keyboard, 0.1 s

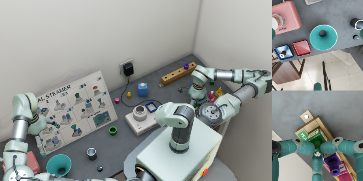R 295 1304 979, 0 100 0, 53 0 85, 12, tips 0 -14 131, 12 7 131, -13 7 131. L -420 1094 649, 0 100 0, 70 0 72, 142, tips 0 82 147, 71 -41 147, -71 -41 147. Base. Camera 1378, -1 77 64, 100 2 0

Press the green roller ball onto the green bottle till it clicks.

R> z3 thumb 0 -2 0 index 2 1 0 middle -2 1 0
